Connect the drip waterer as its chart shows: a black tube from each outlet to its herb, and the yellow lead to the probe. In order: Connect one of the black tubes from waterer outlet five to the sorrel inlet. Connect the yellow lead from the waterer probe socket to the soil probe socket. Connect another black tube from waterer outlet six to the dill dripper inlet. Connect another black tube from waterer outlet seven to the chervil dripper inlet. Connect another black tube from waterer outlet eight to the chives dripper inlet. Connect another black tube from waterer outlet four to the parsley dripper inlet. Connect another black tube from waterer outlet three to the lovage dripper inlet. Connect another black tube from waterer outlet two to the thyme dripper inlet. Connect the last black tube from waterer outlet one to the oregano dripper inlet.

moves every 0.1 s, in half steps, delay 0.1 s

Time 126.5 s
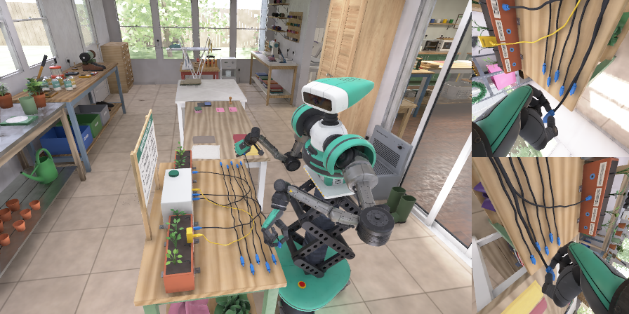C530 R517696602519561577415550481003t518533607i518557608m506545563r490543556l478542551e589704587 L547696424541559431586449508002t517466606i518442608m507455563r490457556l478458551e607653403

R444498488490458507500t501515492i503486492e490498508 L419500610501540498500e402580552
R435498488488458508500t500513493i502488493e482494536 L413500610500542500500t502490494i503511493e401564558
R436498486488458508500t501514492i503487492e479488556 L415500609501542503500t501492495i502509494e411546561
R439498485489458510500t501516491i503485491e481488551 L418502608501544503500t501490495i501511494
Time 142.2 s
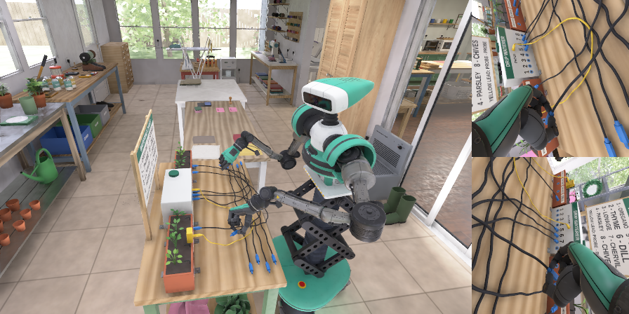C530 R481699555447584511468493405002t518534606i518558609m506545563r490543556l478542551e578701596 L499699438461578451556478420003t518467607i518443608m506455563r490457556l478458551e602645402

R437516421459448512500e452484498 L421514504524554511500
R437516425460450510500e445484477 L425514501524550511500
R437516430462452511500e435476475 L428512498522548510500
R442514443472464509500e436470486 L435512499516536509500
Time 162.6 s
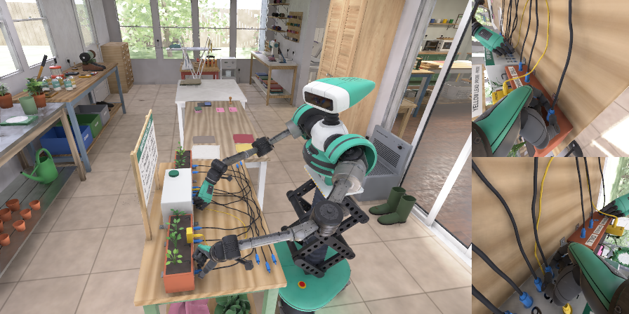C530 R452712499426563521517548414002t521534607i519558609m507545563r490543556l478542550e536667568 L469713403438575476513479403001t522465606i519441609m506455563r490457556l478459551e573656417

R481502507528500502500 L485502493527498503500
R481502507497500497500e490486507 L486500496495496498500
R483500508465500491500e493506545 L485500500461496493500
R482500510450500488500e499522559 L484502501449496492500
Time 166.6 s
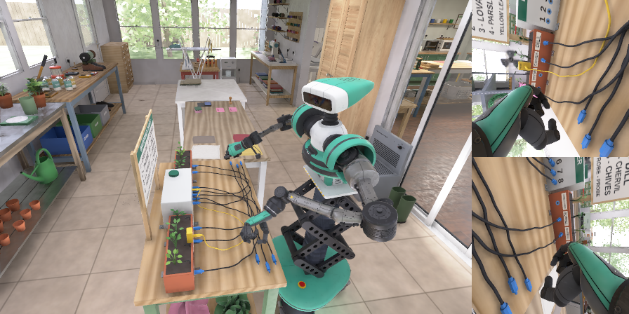C530 R495705601477579557408501461012t517527606i518566607m507543574r490540566l479539560e584659648 L523705428502579439600495496012t518472606i517433608m506456574r490460566l479461560e608646401

R506522529497512501500 L510530507500484500500
R503510512500504500500 L505516502
R499502502
hold
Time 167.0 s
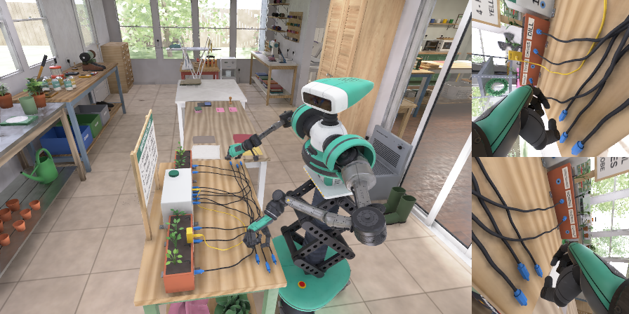C530 R496710607480580557405499468012t517527606i518566607m507543574r490540566l479539560e585657649 L525710429508580440600495506012t518472606i517433608m506456574r490460566l479461560e606649402

hold
hold
R495510506499500502500 L501508492501494503500
R488522512498502504500 L500518485499488506500
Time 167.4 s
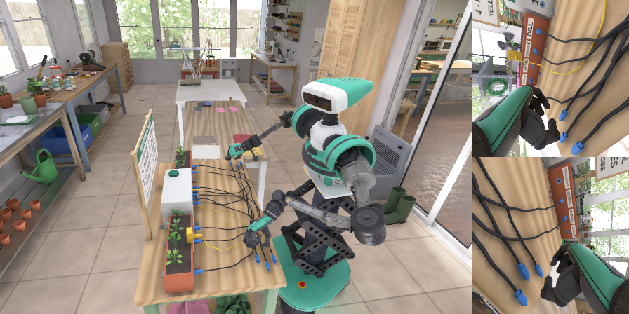C530 R496710607480580557405499468012t517527606i518566607m507543574r490540566l479539560e585658649 L525711429508580440600495506012t518472606i517433608m506456574r490460566l479461560e606650402

R484534517498502504500 L499528482498482510500
R484538515498500504500 L499534484498482510500
R489536510498500504500 L500536489499488506500
R496530505 L501534494
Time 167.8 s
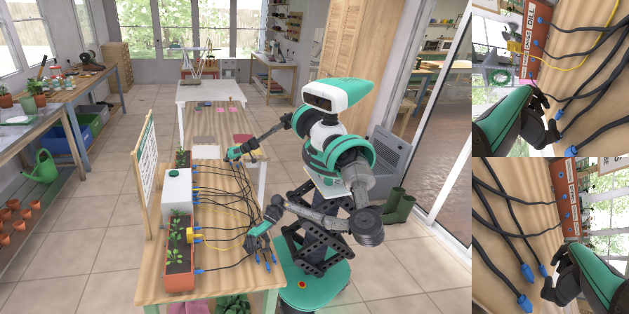C530 R493717610479580556405497469012t517527606i518566607m507543574r490540566l479539560e587662648 L525717425510580440598501518012t518472606i517433608m506456574r490460566l479461560e605653403

R500522500 L501526498
R501514498 L501520498
R500508500t501500501
L499506502
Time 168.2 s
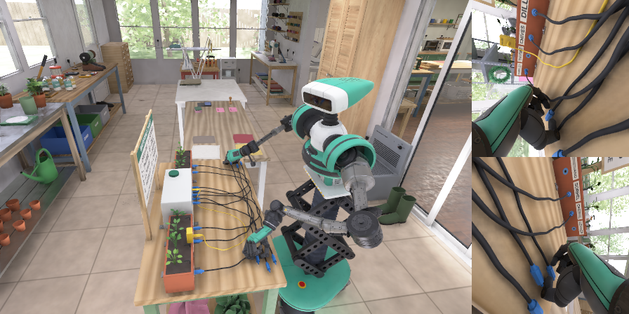C530 R493721610478580556405495469013t516527605i517566607m507543574r490540566l479539560e587664647 L525721425510580440598501518012t517472606i517433608m506456574r490460566l479461560e605655404

Lt501501501i500501500
Rt502500502
Rt502502501i500498500 L500504500t501498500i500503500
R503504497t502504501i501495500 L499504502500500500500t501495500i500505500
R506500496 L499502502499500502500
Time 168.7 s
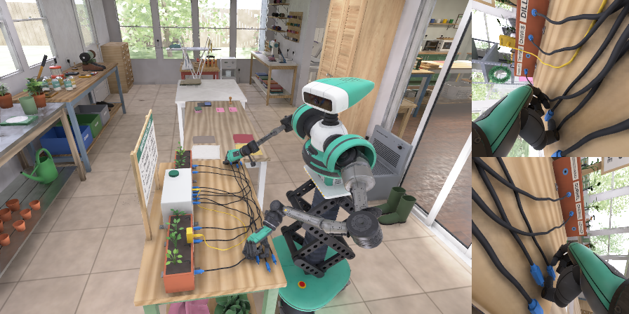C530 R493720610478580556405496469011t516528606i517565607m507543574r490540566l479539560e587664647 L525721425510580441598501519011t516471606i517435608m506456574r490460566l479461560e604655404

R506498496t502504500i501495500 Li501505500
Ri500496500 L502502501501500503500i501505500
R501500498i500496500 Lt501498500i500505500
Rt501502500i499500500 Lt501498500i500505500
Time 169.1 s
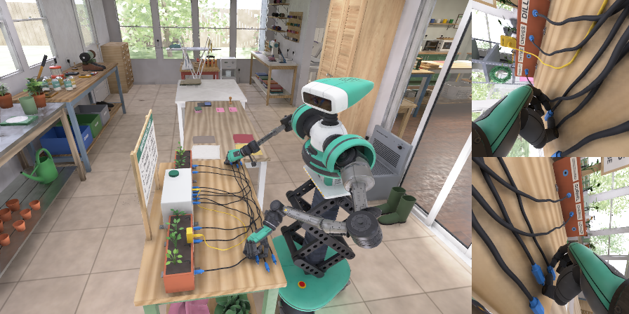C530 R494720610478580556405496469004t517533606i518560608m507543574r490540566l479539560e587663647 L525721425509580441598503519004t516468606i518440608m506456574r490460566l479461560e605655404

Rt501503499i501496498r500500499l500500499 Lt501500500i500501500
Rt501509496i502491495m500500497r500500497l501500497 Lt502495497i501506497m500500499r500500499l500500499
Rt502513493i503486492 L500504500t502488495i502511494m500500497r500500497l500500497
Rt502511494i502489494m500500497r500500497l501501497 Lt502485492i503515491l501500497
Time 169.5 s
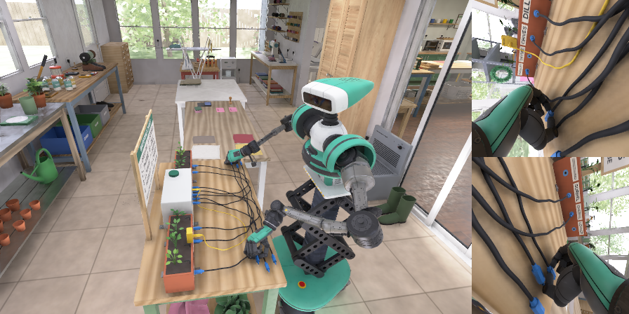C530 R494720609478580556405496469002t517534606i519558607m507543572r490540564l479539558e587663647 L525721425509580441598503519002t517467606i518442607m506456573r490460565l479461559e605655404

R500498500t501508496i501491496m500500497r500500497l501501497 L499500502m500500497r500500497
R500492500t501506497i501493497m500500497 L502494501t502485492m500500497r500500497l501499498
R504476500m500500497r500500497l500500498 L505478502m500500497l501500498
R509458500m500500497l500500498 L509460504t502487493i502514492m500500497r500500497l500500498
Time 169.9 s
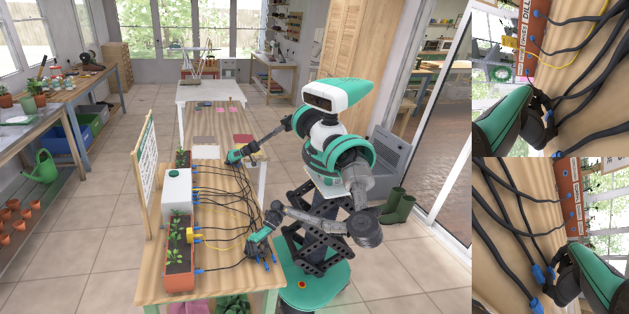C530 R494719609478580556405496469002t517534606i518558608m507543568r490540561l479540555e587662648 L526721425509580441598503519002t517466606i519442608m506456569r490460561l479460556e605654403

R517446501502500496500m500500497r500501497l500500498 L515446507499500497500t502492496i501510495m500500497l500500498
R523440504506502492500 L521438507498500490500t501494497i501508496m500500497r500499497l500500498
R533436504512504479500t501507497m500501498r500501498l500501499 L532432508497504472500m500500497l500499498
R546434505520506465500t501509496i502491496m500501498l500501499 L542430510496506456500t501492496i502509495
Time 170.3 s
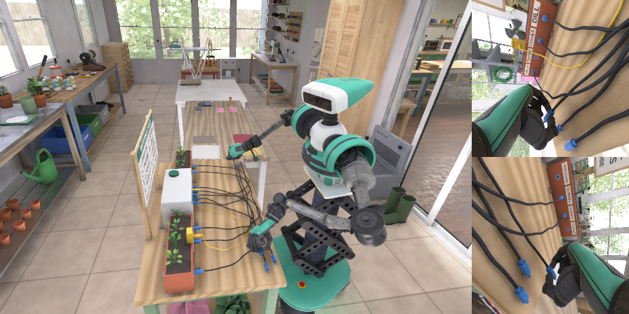C530 R498708610481579558405500470002t518534606i518558607m507543565r490541558l479540552e585652651 L529709427512579440598499518002t518466606i519442608m506456565r490460558l479460553e607649402

R557442506526508457500t501510495i502490495r500501499 L552438511496506446500t501490495i502510494m500499498r499499498l500499499
R563458507528510453500t500512494i502488494m500501499l500501499 L558454513496506441500t501489494i502512493l500499499
R566476506527510451500t501513492i502487492r499501499 L559474516496508441500t501487494i502513493r500499499e471504506
R557488504526506453500t501515491i503486491r499501499 L550488521496510446500t501486493i503514492r500498499l500499499e465510508
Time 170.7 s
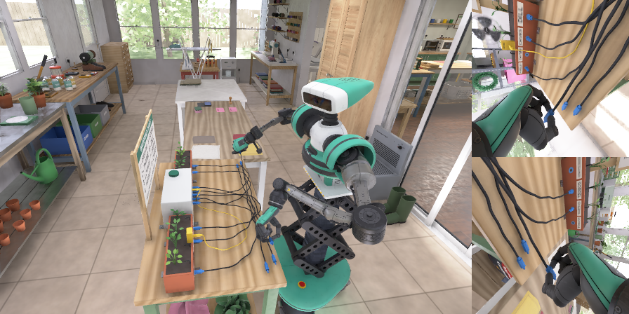C530 R510697611508570571408532478003t518534606i518558608m507545563r490542557l478541551e579656648 L541698429536568436592464514002t518466606i518442608m506455563r490459556l478459551e603648402

R522494501517488468500 L513494539501522468500t501485492i503515491
R479496497507470485500t502514492 L469496558510534493500
R445498495496456498500t502514492 L431496574518544515500t501487493i503513492
R426500493491448505500 L412496583522550525500t501489494i502512493
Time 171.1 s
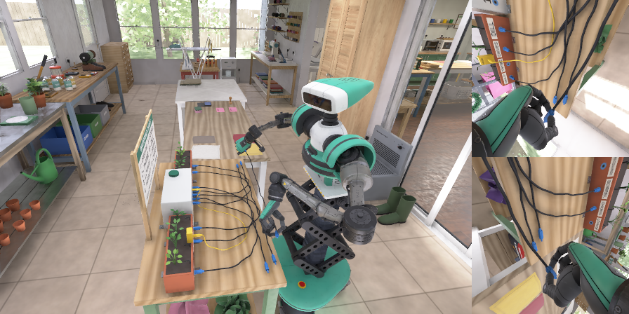C530 R512696611511560579418551472003t517534606i519558608m507545563r490543556l478542551e577657647 L540696438535564431586449496002t518466606i519442608m506455563r490457556l478458551e596651404

R416500492489444506500 L402498585523552530500t502487493i503513492
R414502492488444508500 L400500584523552530500t502486492i503514491
R414504492486444507500 L400502580525552531500t502485492i503515490
R415506494484444506500 L403504579526552529500
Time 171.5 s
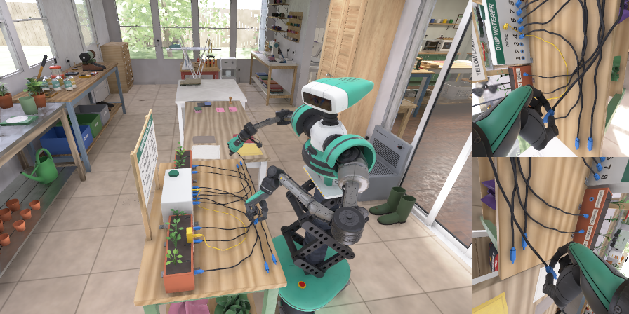C530 R494696610479566572434545440003t517534606i519558608m507545563r490543556l478542551e577653649 L519697456496577437585470458002t518466606i518442608m506455563r490457556l478458551e590655408

R418506496482446505500 L408506572531552529500e498506504
R422508497481448502500 L412508568533552528500e502502501
R425508497480448500500 L415512562534552526500
R423510496480448500500 L416516563535552525500
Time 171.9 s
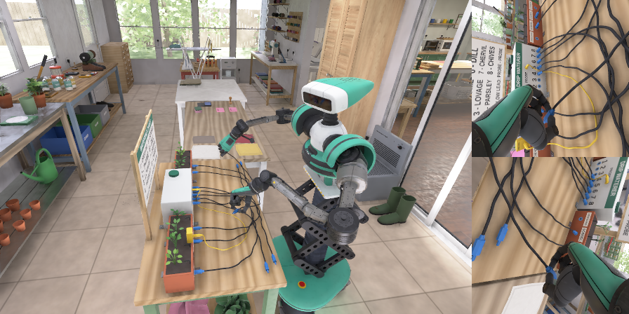C530 R477698608454572552461536415003t517534606i519558608m507545563r490543556l478542551e575654648 L499698472462584462567497426002t518466606i518442608m506455563r490457556l478458551e588657409

R422512497479448502500 L417518561535552525500
R427512497481450502500 L420516560533550524500
R440510497486458502500 L430512547529542522500
R452506498488466501500 L441508533525532518500e464510525
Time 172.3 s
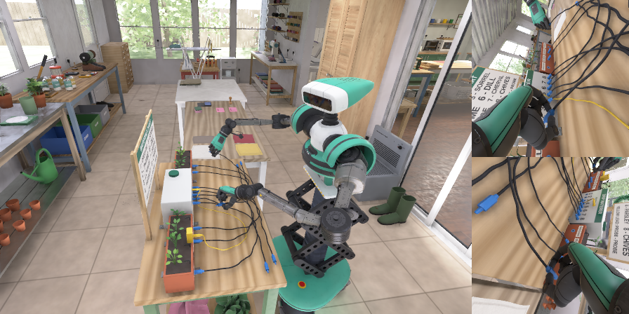C530 R461701607441578523494524403003t517534606i519558608m507545563r490543556l478542551e566663640 L482702486442581498536524410002t518466606i518442608m506455563r490457556l478458551e581659413

R459504499491470500500t502513493i502487492 L449508525519526515500e473538536
R458506496493476501500t502508496i501491495m500500499r500501499 L452510524517522512500e478562549
R452510496495484502500t501506497i501493496 L450514519513516510500e476560557
R448512494497492501500 L449514510508510506500
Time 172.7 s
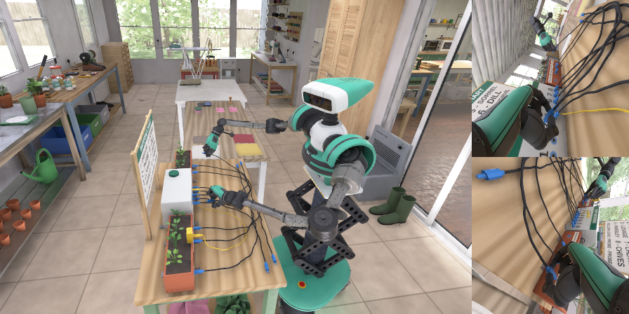C530 R452703606439579507512518402003t518534606i518558608m507545562r490543556l478542551e556665631 L471704492436575519517538409002t518466606i518442608m506455563r490457556l478458551e576668422

R451512493 L453514501
R466510493t500508496i502492496 L467512496t500487493i503513492
R482504496502500501500t500509495i502491495m500500501 L482504496t500488494i502512493
R496502500t500508496i501492495 L495500498t500493497i502508496m500499499
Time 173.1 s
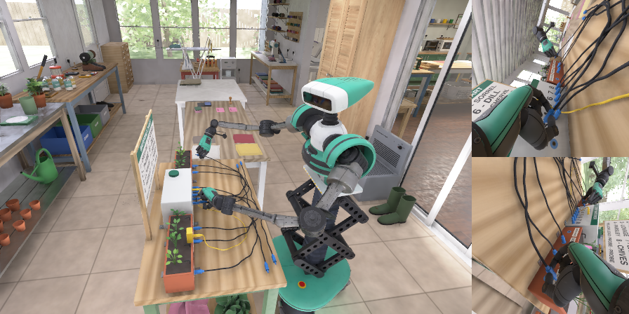C530 R443706605439579504515517403003t518534606i519558608m507545562r490543555l478542551e548664624 L462706493436573523514541410002t518466606i518442608m506455563r490457556l478458551e571671429

Rt500506497i501494496 Li502507496
hold
Lt500493497
hold
